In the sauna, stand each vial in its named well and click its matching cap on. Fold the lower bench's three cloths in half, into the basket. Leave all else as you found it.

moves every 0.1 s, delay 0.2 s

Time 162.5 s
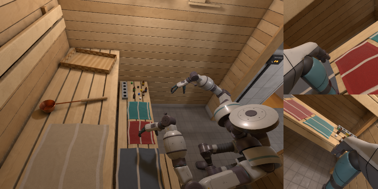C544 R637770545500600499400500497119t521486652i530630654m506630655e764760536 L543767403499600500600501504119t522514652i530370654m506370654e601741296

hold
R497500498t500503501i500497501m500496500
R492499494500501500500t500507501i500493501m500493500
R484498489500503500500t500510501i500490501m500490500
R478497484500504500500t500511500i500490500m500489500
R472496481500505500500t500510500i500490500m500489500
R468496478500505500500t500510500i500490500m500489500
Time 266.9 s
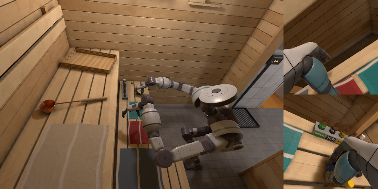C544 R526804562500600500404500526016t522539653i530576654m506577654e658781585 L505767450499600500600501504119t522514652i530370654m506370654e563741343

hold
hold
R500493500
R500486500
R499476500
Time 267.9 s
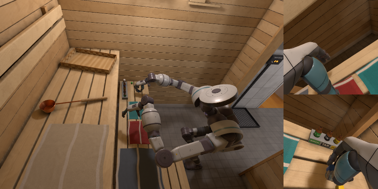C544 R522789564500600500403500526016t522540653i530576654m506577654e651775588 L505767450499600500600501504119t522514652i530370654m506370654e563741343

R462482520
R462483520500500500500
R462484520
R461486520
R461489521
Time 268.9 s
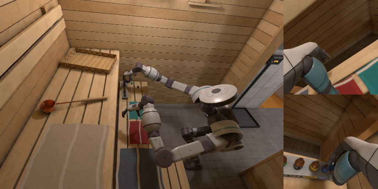C544 R483777584501600499403501525016t522540653i530576654m506577654e614767577 L505767450499600500600501504119t522514652i530370654m506370654e563741343

R494512504
R498509501
hold
hold
hold
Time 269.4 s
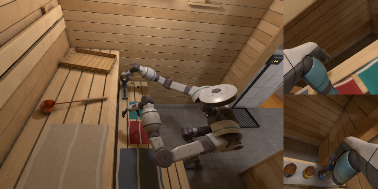C544 R479781586500600500403500525016t522540653i530576654m506577654e611767575 L505767450499600500600501504119t522514652i530370654m506370654e563741343

R500502500
R500504501
R500506501
R500507500
R500507500
R500506500
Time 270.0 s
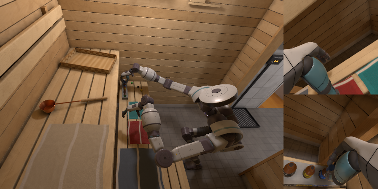C544 R479783586500600500403500525016t522540653i530576654m506577654e612768575 L505767450499600500600501504119t522514652i530370654m506370654e563741343

R500506500
R500506499
R500506500
R500504500
hold
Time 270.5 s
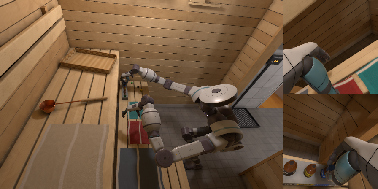C544 R479786586500600500403500526016t522540653i530576654m506577654e612769575 L505767450499600500600501504119t522514652i530370654m506370654e563741343

hold
R500504500t503515496i499490497m500494498
R500505500t504524492i499485495m501491497
R500506500t504526491i499484494
R500507500t503526491i499483494
R500508500m500491497
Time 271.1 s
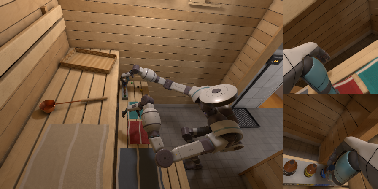C544 R479786586500600500403500526015t522540653i530575654m506576654e612770574 L505767450499600500600501504119t522514652i530370654m506370654e563741343

R500509500i499484494
R500511500
R500512500
R500513500
R499514500
R499515500
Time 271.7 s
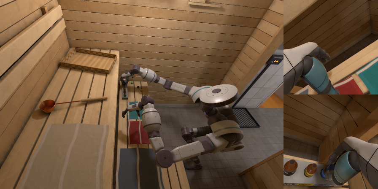C544 R479786586499600500403499526014t522540653i530574654m505576654e613770574 L506767450499600500600501504119t522514652i530370654m506370654e563741343

R500516500
R500516500
R500517500
R500517501
R500518501
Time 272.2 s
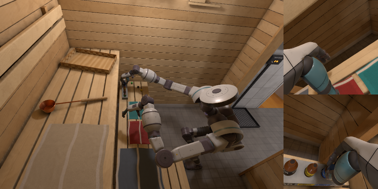C544 R479787586499600500403499526013t523541653i530573653m505576654e613771574 L506767450499600500600501504119t522514652i530370654m506370654e563741343

R500516501
hold
hold
R501512501t500523492i499489497m501492497
R501508502t499520493i500491497
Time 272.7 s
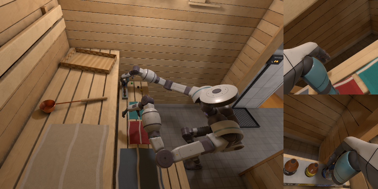C544 R479788586499600500403499525011t525542652i530571652m505576654e613771574 L506767450499600500600501504119t522514652i530370654m506370654e563741343

R500503502t499518494i500492498m501493498
R500499502t499516495m501493498
R500497501t498515495i499493498m501494498
R501497501t498514496i499494498
R500497500t498508498i499498499m501495498
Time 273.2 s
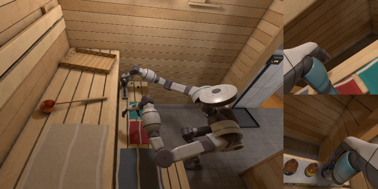C544 R479787586500600500403500525012t525542652i530572653m505577655e612770574 L505767450499600500600501504119t522514652i530370654m506370654e563741343

Rt499507498
Rt499507498i500499499
Rt499507498m500496498
hold
R501501500t499508498i499497500m500495498
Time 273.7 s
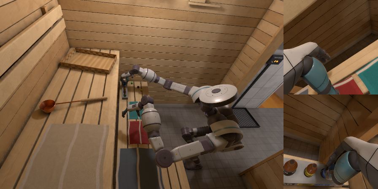C544 R479787586500600500403500526014t524541653i530573653m506578655e612770574 L505767450499600500600501504119t522514652i530370654m506370654e563741343

R501503500
R500504500i500496499
R500503500
R500503500
Rt500507498i499498500
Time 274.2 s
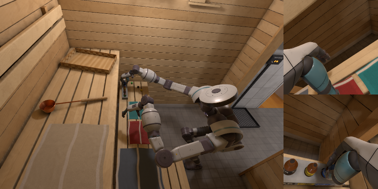C544 R479787586500600500403500526013t524541653i530572653m505578655e613770574 L505767450499600500600501504119t522514652i530370654m506370654e563741343

Rt500508497i499497499
R500502500t500510497m501494498
Rt500508498m501496499
Rt500503500i500499500m500499500
Rt500499500i500501500m500501500
hold
Rt500499500i500501500m500501500
Rt500499500i500502500m500501500
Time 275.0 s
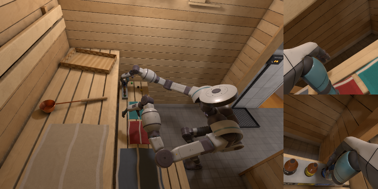C544 R479788586500600500403500525016t524540653i530573653m505579655e613770574 L505767450499600500600501504119t522514652i530370654m506370654e563741343

Rt500497500i500504500m500503500
Rt499492500i500510501m500507500
Rt498489500i500512501m500509500
Rt498489500i500512501m500509500
hold
